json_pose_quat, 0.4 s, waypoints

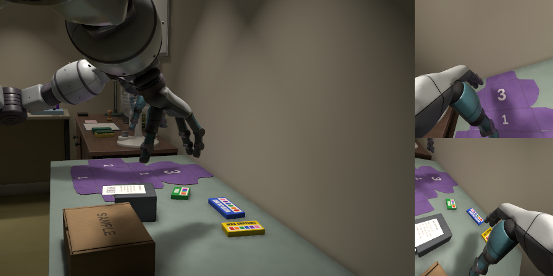R 552 -365 212, 0 0 -100, 100 0 0, 119, tips 21 -14 152, 30 130 154, 6 130 155. L 824 124 195, 0 0 -100, -100 0 0, 119, tips 22 14 152, 30 -130 154, 6 -130 154. Base. Camera -5 -1087 416, 67 72 -18, 73 -68 4
{"right": {"position": [0.552, -0.365, 0.212], "rotation": [0.000, 0.707, 0.707, 0.000], "gripper": 0.119, "thumb": [0.021, -0.014, 0.152], "index": [0.030, 0.130, 0.154], "middle": [0.006, 0.130, 0.155]}, "left": {"position": [0.824, 0.124, 0.195], "rotation": [0.000, 0.707, -0.707, 0.000], "gripper": 0.119, "thumb": [0.022, 0.014, 0.152], "index": [0.030, -0.130, 0.154], "middle": [0.006, -0.130, 0.154]}, "base": [0.000, 0.000, 0.000]}

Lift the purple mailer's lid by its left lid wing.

{"left": {"position": [0.824, 0.101, 0.195]}, "base": [-0.001, 0.022, -0.001]}
